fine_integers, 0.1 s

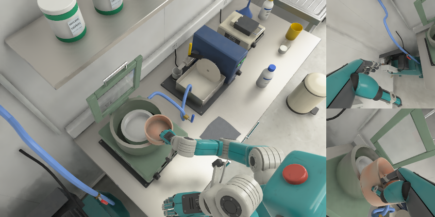R 328 -310 308, 13 -15 -98, 64 -74 20, 0, tips 12 26 81, 13 34 83, 4 30 79, -8 29 80, -18 32 72. L 299 -36 662, 0 0 -100, -100 0 0, 63, tips 10 8 81, 14 -69 82, 3 -70 83, -8 -70 80, -19 -69 68. Camera 347 14 1209, -3 -46 -89, -100 5 0
32769,-31047,30809,27664,10370,1080,0,1158,2596,8106,1341,3442,8312,418,3009,7927,-782,2937,8008,-1788,3153,7160,29937,-3639,66198,22241,-22176,-33,6340,994,758,8135,1393,-6942,8211,263,-6973,8270,-829,-7024,8021,-1857,-6865,6761

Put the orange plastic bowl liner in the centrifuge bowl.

36774,-34667,29689,27461,10775,1034,0,1063,5298,6309,1193,1497,7248,348,2727,7739,-733,2630,7818,-1750,3112,7144,29923,-3620,66204,22240,-22178,-42,6340,994,758,8135,1393,-6942,8211,263,-6973,8270,-829,-7024,8021,-1857,-6865,6761
